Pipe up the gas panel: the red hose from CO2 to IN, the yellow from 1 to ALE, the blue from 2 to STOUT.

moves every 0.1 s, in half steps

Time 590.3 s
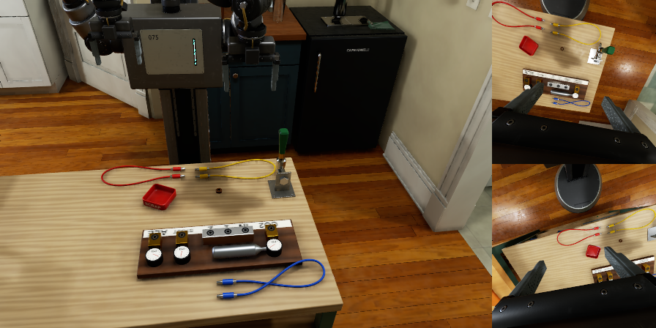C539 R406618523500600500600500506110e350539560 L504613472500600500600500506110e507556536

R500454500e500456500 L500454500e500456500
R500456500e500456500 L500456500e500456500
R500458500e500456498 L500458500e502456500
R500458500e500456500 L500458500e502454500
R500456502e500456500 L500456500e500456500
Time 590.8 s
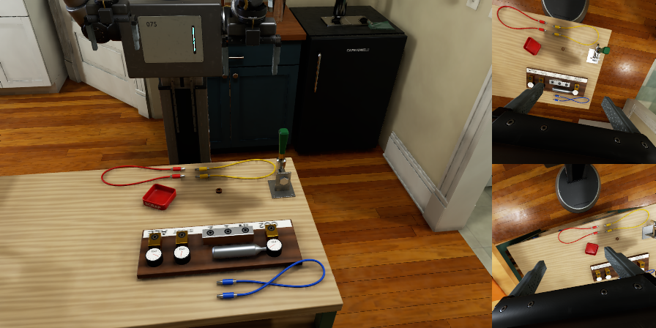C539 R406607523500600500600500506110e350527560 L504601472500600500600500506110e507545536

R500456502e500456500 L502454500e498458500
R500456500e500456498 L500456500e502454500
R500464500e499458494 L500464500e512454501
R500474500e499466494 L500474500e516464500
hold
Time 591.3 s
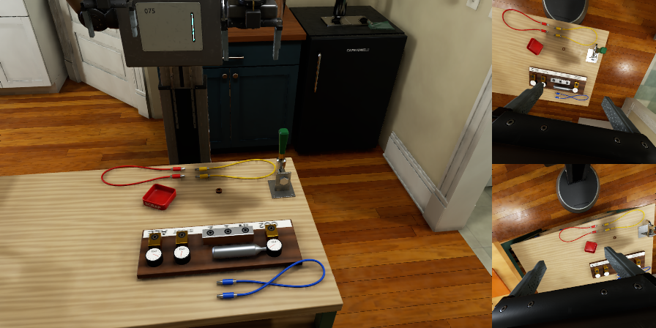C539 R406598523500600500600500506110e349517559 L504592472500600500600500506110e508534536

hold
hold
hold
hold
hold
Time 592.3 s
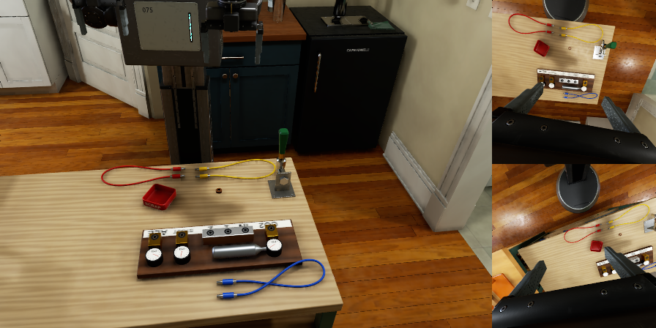C539 R397598526500600500600500495110e345516566 L489593466500600500600500495110e502534530

B500500437
B500500435
B500500441
R504498502 B500500449
B500500463
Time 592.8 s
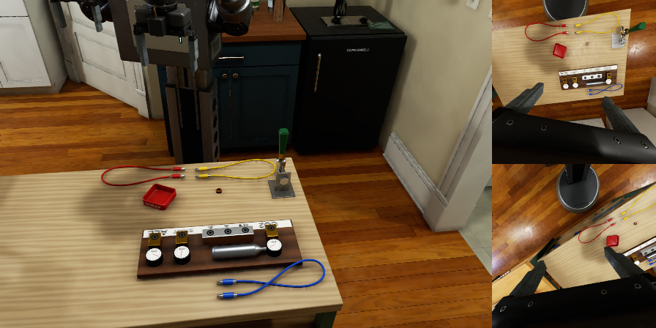C539 R378598537500600500596500473110e336516588 L454593458500600500596500473110e480534517

B500500480
R504500500 L504500500
R506500497 L508500499
hold
hold
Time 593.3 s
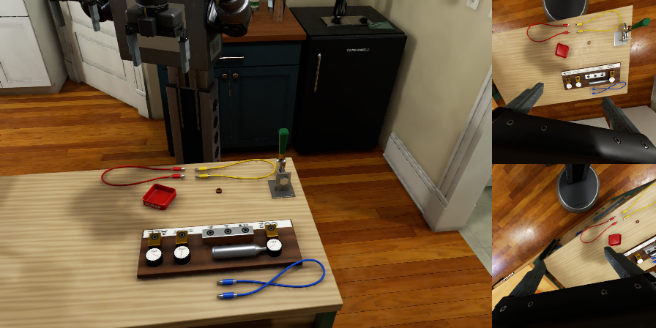C539 R377598538500600500596500472110e335516592 L452593457500600500596500472110e477534516

hold
hold
hold
hold
hold
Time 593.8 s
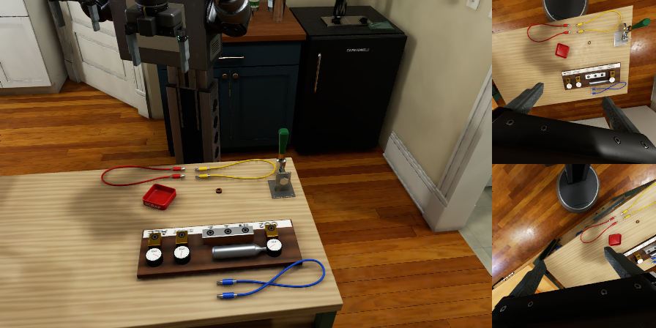C539 R377598538500600500596500472110e335516592 L452592458500600500596500472110e477534516

L509516495502510500495
L521536487504522500484
L538564477508538497500
L552588467511552495477
L564602462513560492500
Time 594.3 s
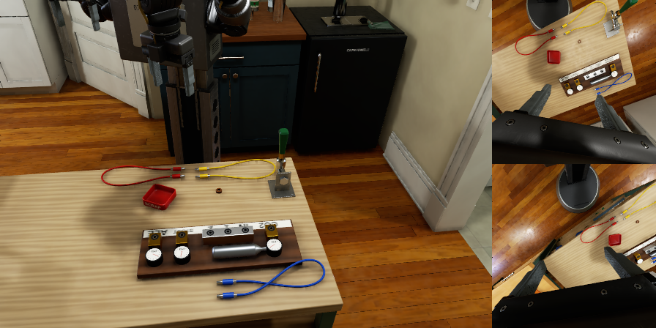C539 R377598538500600500596500472110e335516592 L460607453504600506583500445083e482538510

L566606460511564491489
L568604459509564489500
L566602464508564487489
L570602463508564487500
L572602463506566485491
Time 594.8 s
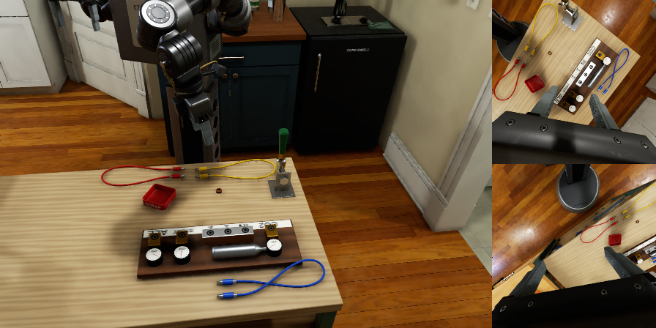C539 R377598538500600500596500472110e335516592 L477633443518598509541501409054e485556497

L576600460504566485500
L576598462502564486492
L578594464500564484500
L578592464498566484492
L580590464496564484500e575556485
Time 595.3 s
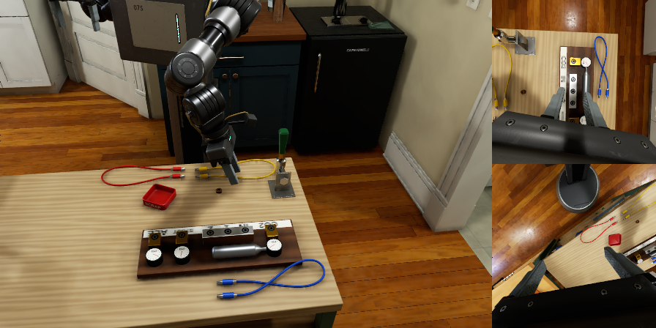C539 R377598538500600500596500472110e335516592 L497658433533594496484501401036e495569491

L584588465494564487496e595564488
L590584465492564487500e608566497
L595580466490564487500e618568508
L603574469488564487500e631574520
L605564471486564488500e637572535
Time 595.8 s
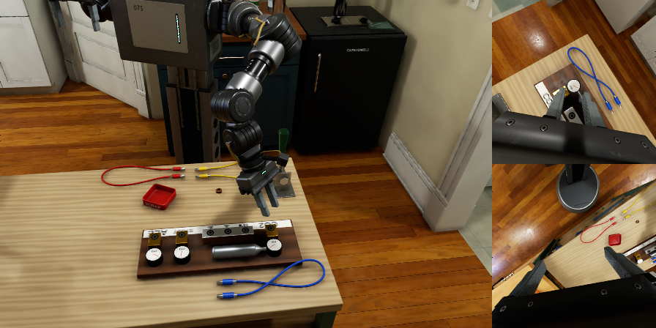C539 R377598538500600500596500472110e335516592 L521679425534589471434501424032e521587490

L607560471487562490500e635570550
L607562471487560492500e626574559
Re500500500 L605566467485560494500e606568561
Re500502498 L596570462485558496500e577560551
L579572458486552498500e542564531
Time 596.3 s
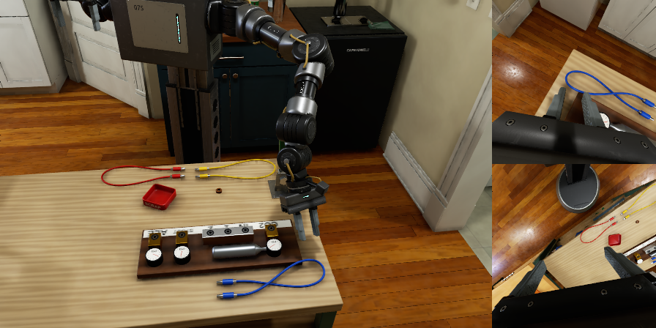C539 R377598538500600500596500472110e335517591 L547697417519583448406501467032e548604503

L561572458488544499500e512566513
L534556466492530499500e492558501
L515536474496518500500
L502518486
hold
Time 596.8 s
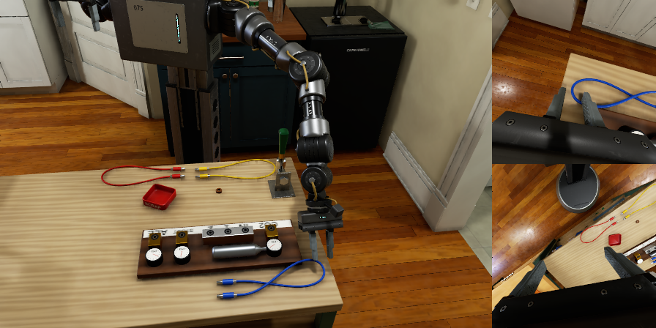C539 R377598538500600500596500472110e335517591 L554708410509581443401500485032e547617503

L498498500498500500500
hold
hold
L501512492500500500497
L502524484
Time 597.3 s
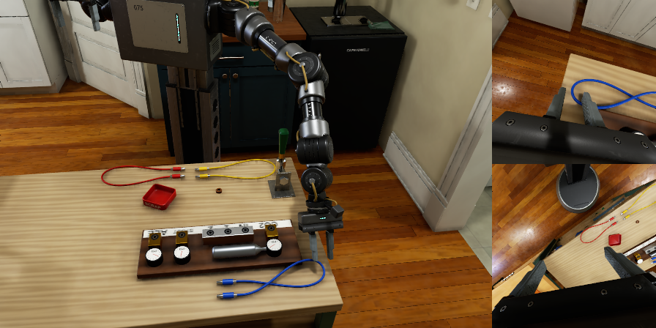C539 R377598538500600500596500472110e335517591 L554709410509581442401500485029e546617503

L501536478
L503540475498500500500
L502534482
L501522490
hold
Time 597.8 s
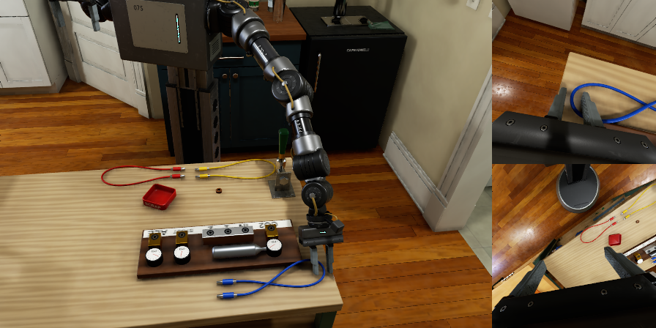C539 R377598538500600500596500472110e335517591 L554717405508581442401500485029e536629500

hold
hold
L502502498500500500497
hold
L500502500500500500497
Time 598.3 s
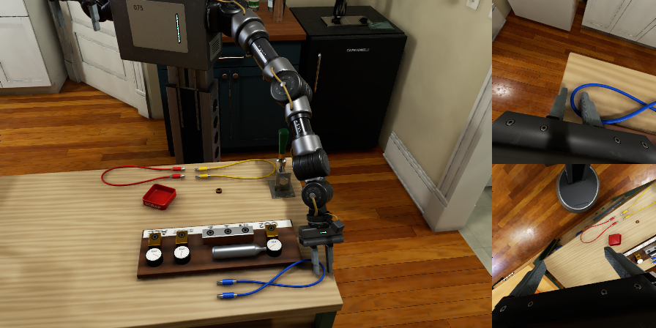C539 R377598538500600500596500472110e335517591 L555717405508581442401500485024e535629499

hold
L498502500500500500497
hold
L498502500500500500497
hold
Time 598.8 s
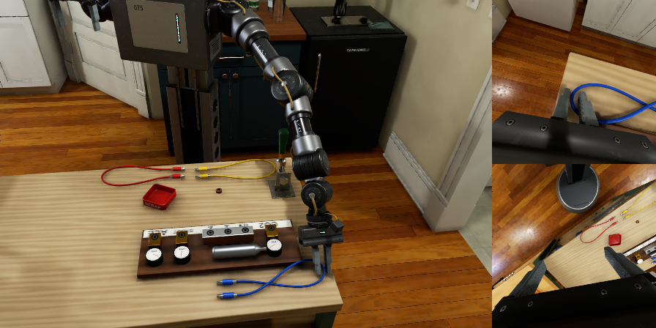C539 R377598538500600500596500472110e335517591 L554717405509580441401500485018e535629499

L500502500502500500497
hold
L500502500500500500497
hold
L500500500500500500497
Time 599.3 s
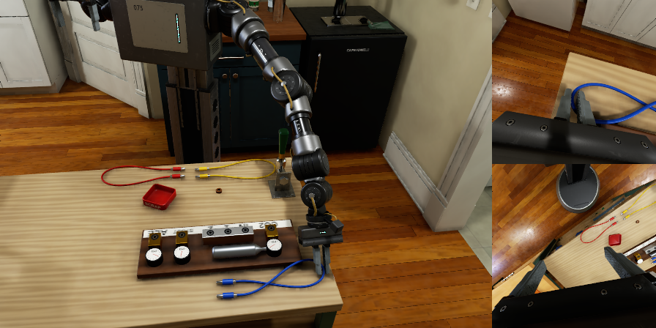C539 R377598538500600500596500472110e335517591 L554717405509581441401500485009e535629499

hold
L502502500500500500497
hold
hold
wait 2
L500502500500500500507
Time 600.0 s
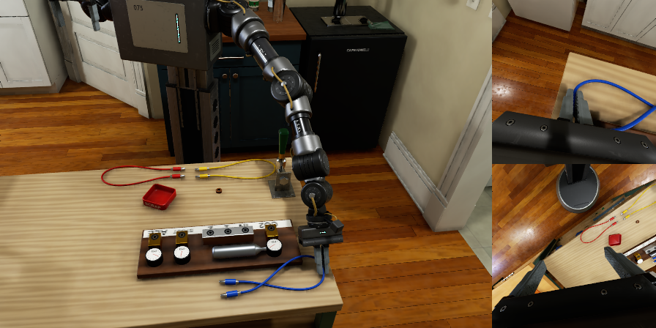C539 R377598538500600500596500472110e335517591 L554717405509581441401500485006e535629499

L500494500
L498480500
L496450499
L490418499
L486394500
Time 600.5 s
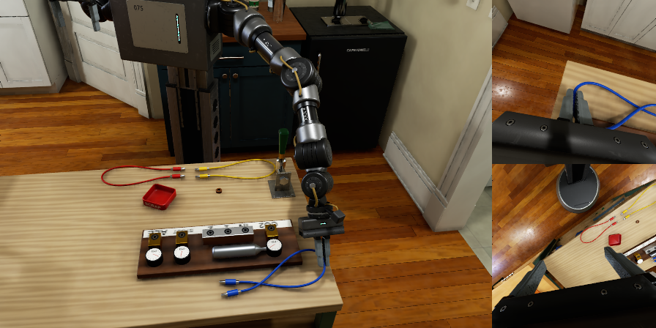C539 R377598538500600500596500472110e335517591 L553705405509580441401500485006e541620500

L480380500
L476374501
Re502500500 L470374502502502502500e522416511
L466374500e513422508
L462374501502502500500e505426507
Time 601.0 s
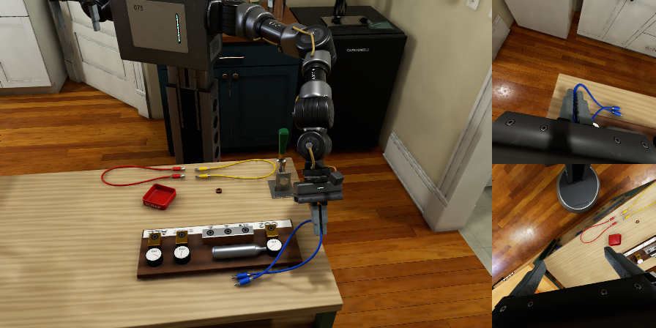C539 R377598538500600500596500472110e335516591 L546674405508581441401499486006e550599504

L454378502e497432504
L446378503500502500500
L444382507502502500500
L443384515504502500500
L442390533506502501500
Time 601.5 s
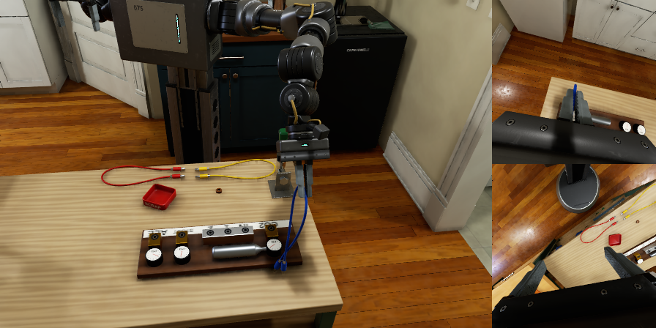C539 R377598538500600500596500472110e335517591 L533644408507581442401500488006e548583505

L442398553508502501500
L447414575512502503500
L452432599518502502500e512450529
L456458614520502502500e516456532
L457482622522502501500e517454536
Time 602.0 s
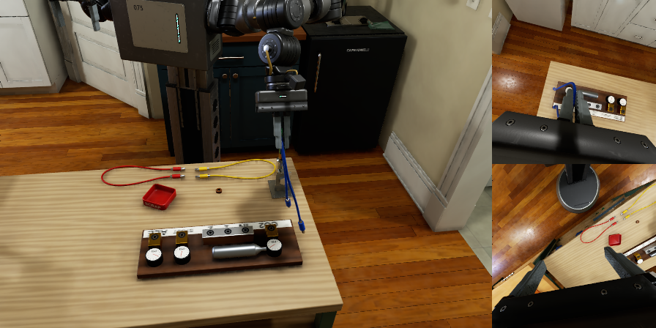C539 R377598538500600500596500472110e335516591 L521627430505588452400500490006e551570512

L455504626525502503500e515456536
L453520627527500503500e508460529
L454532620525500503500e507474521
L455538610525500503500e505490511
L462536587521500504500e501494506
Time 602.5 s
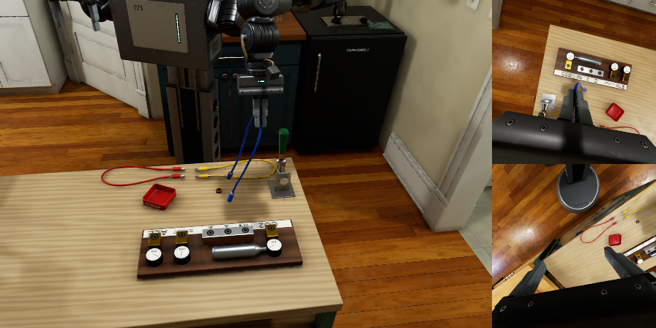C539 R377598538500600500596500472110e335516591 L510633460503595469400500491006e554563519

L475528559514500502500e497488504
L484516534508500501500e497486504
L492508517e496492500
L497502504
hold
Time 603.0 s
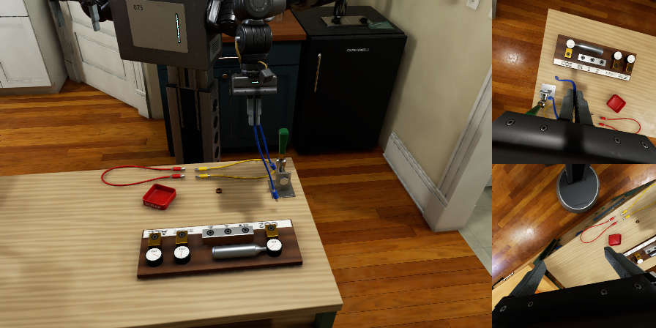C539 R377598538500600500596500472110e335516591 L507636466502596474400500491006e553561519

hold
hold
hold
hold
hold
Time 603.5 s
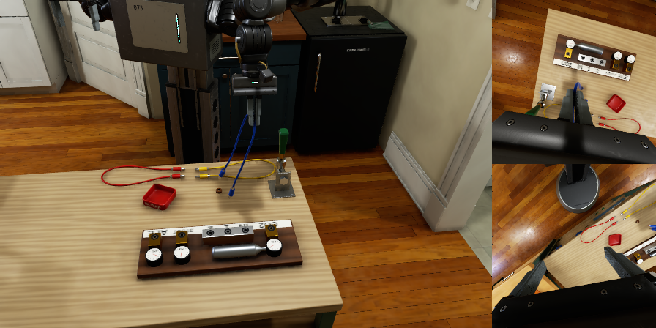C539 R377598538500600500596500472110e335516591 L507636466502596474400500491006e553561519

hold
hold
hold
hold
hold
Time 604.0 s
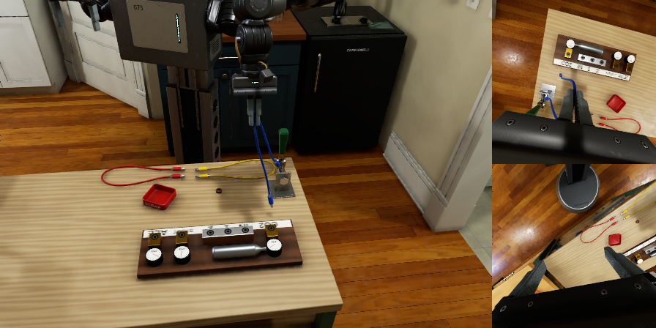C539 R377598538500600500596500472110e335516591 L507636466502596474400500491006e553561519

hold
hold
hold
hold
hold
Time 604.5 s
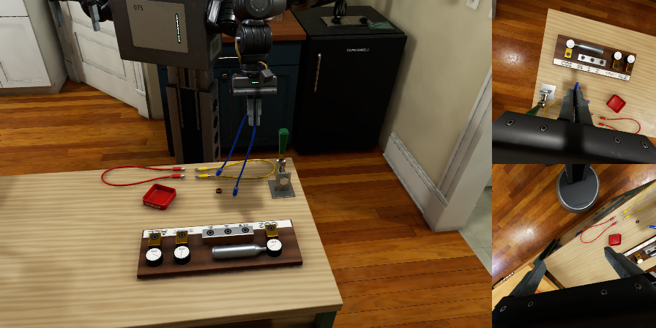C539 R377598538500600500596500472110e335516591 L507636466502596474400500491006e553561519

hold
hold
hold
hold
hold
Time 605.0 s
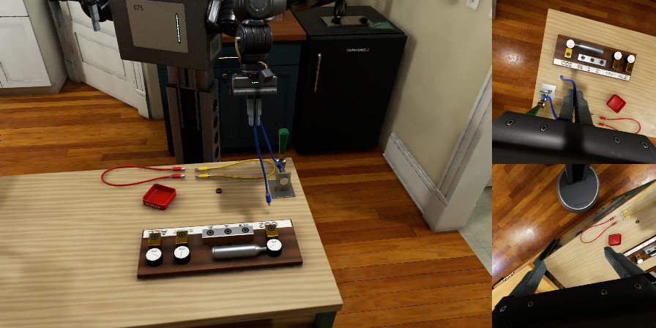C539 R377598538500600500596500472110e335516591 L507636466502596474400500491006e553561519

hold
hold
hold
hold
hold
